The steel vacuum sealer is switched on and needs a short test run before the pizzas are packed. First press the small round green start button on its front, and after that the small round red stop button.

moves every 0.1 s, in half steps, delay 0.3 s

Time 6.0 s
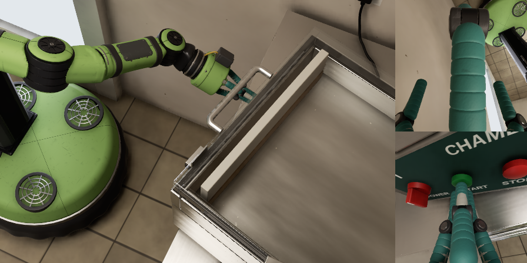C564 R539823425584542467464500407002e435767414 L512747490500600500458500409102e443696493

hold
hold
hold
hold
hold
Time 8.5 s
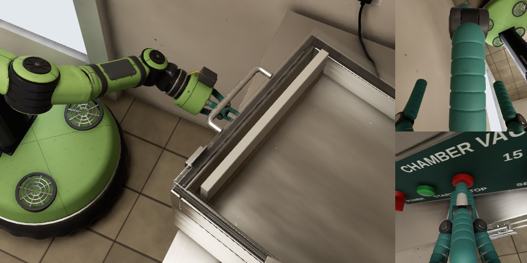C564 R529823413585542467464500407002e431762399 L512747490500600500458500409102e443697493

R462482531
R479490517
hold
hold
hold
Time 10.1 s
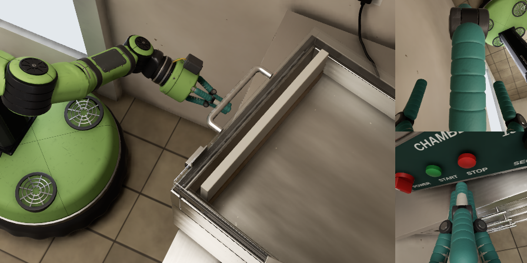C564 R521820420585542467464500407002e430759397 L512747490500600500458500409102e443697493

R410454534500500500540
R407450537500500500540
R415456532500502500540
R437466524500502500520
R455478517
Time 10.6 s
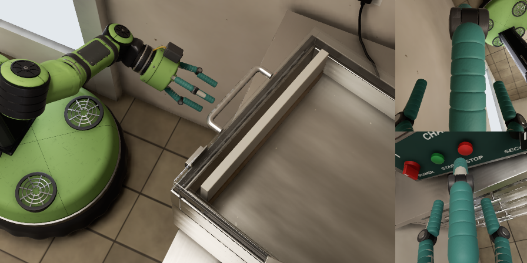C564 R509814425585542468464500407070e428755393 L513747490500600500458500409102e443697493

R476488509
hold
hold
hold
hold
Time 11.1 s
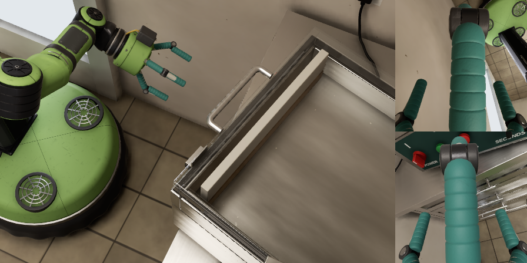C564 R497808429584542467463500407102e426750391 L512747490500600500458500409102e443697493

hold
hold
R503500499
hold
hold
R500500500
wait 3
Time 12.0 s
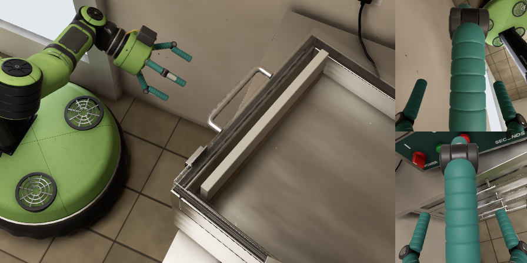C564 R497808429584542467463500407102e427750391 L512747490500600500458500409102e443697493

hold
hold
hold
hold
hold
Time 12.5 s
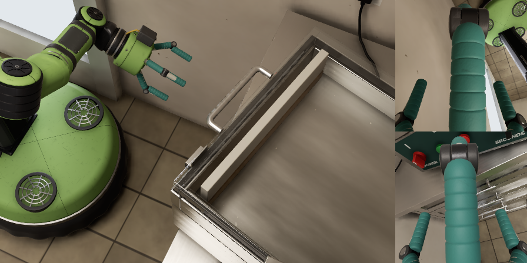C564 R497808429584542467463500407102e426750391 L512747490500600500458500409102e443697493

hold
hold
hold
hold
hold
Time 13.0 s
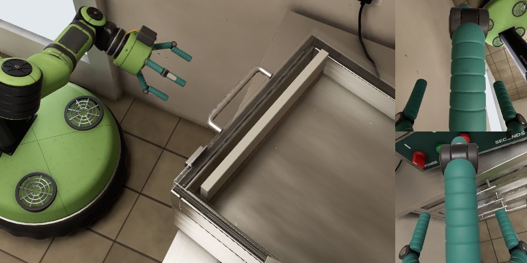C564 R497808429584542467463500407102e426750391 L512747490500600500458500409102e443697493

done
